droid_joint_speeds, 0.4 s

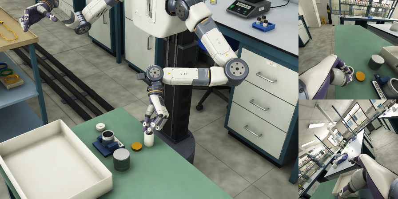R joints 40 28 -21 108 -116 47 -111, 613 -57 1171, 10 98 -15, 99 -9 8, 96, tips 15 -12 123, 21 106 124, 4 106 125, -13 107 122, -28 104 102. L joints -6 58 -19 125 -2 -93 146, 451 436 857, 63 6 -77, 9 -100 0, 0, tips 15 -37 125, 17 -54 126, 6 -44 74, -10 -40 66, -21 -39 60. Torso joints 701. Camera 1098 1234 1710, -52 -64 -57, -78 62 2

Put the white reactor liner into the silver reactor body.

[0.00, 0.00, 0.00, 0.00, 0.00, 0.00, 0.00, 0.00, 0.000, 0.000, 0.000, 0.000, 0.000, 0.000, 0.000, 0.000, 0.000, 0.000, 0.000, 0.000, 0.000, 0.000, 0.000, 0.00, 0.01, 0.01, 0.02, 0.01, -0.01, -0.01, 0.91, 0.000, 0.023, 0.003, -0.002, -0.030, 0.002, 0.000, 0.000, 0.000, 0.000, 0.000, 0.000, 0.000, 0.000, 0.000, 0.000]
